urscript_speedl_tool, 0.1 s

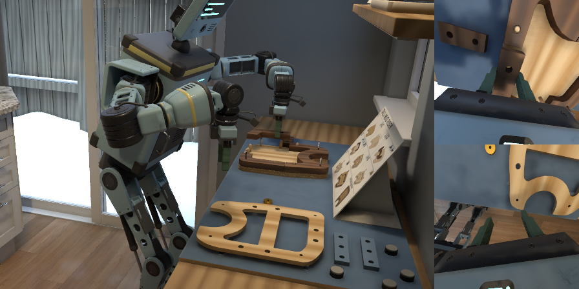R 45 482 1233, 0 100 0, 15 0 -99, 60. L 280 542 1748, 0 100 1, -21 1 -98, 41. Base. Camera 638, 2 33 94, 100 -5 0

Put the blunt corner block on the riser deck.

speedl(in_tool([0.000, 0.000, 0.000, 0.00, 0.00, 0.00]), a=5) # right
rq_move(115) # right
speedl(in_tool([0.000, 0.000, 0.032, 0.00, 0.00, 0.00]), a=5) # left
rq_move(183) # left
set_base([0.000, 0.000, 0.00])
